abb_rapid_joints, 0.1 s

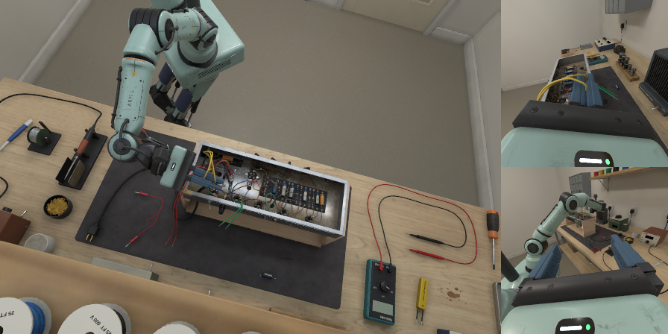R joints 43 13 45 94 54 92 66, 319 -81 333, -20 98 -7, 97 20 9, 94. L joints 15 30 -42 68 -74 76 -91, 182 726 248, -65 74 -13, 73 57 -37, 5. Torso joints 298. Camera 316 930 906, -31 -28 -91, -85 52 13
T_ROB_R: MoveAbsJ [42.6,13.0,44.9,94.3,54.3,91.6,66.0], vmax, fine, tool0;
T_ROB_R: g_MoveTo 94.0;
T_ROB_L: MoveAbsJ [15.5,30.3,-41.6,67.6,-73.6,76.0,-91.5], vmax, fine, tool0;
T_ROB_L: g_MoveTo 5.0;
Set_torso [298.2];

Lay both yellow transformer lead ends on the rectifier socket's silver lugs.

T_ROB_L: MoveAbsJ [16.3,30.9,-41.2,66.7,-72.9,75.6,-92.4], vmax, fine, tool0;
T_ROB_L: g_MoveTo 0.0;
